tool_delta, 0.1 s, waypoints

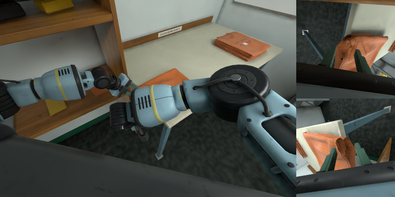R 26 491 270, 55 75 36, -62 66 -43, 46. L -85 491 448, 55 76 36, 63 -65 42, 46. Base. Head 12 52. Camera 1350, 0 78 62, 100 0 0

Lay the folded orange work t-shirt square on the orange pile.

R499503497499500500500 L500497497501500500500 B500500500 E500500
